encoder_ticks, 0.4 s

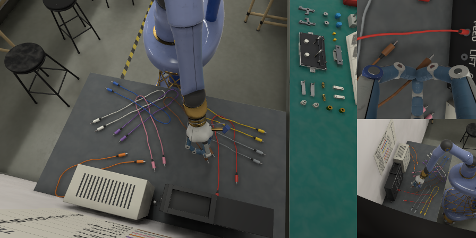R joints -16 39 8 120 -12 -11 59, 527 231 69, 44 31 -84, 84 -48 26, 1, tips 0 -9 133, 6 3 130, -7 6 133. Torso joints 573. Base. Camera 727 165 809, -39 -7 -92, -22 98 2
1866,2497,2143,3418,1913,1917,2717,1,0,-9,133,6,3,130,-7,6,133,573,0,0,2048

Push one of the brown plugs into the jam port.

1519,2495,1828,3342,2234,2013,2811,0,0,3,124,-6,-4,120,8,-5,119,573,0,0,2048
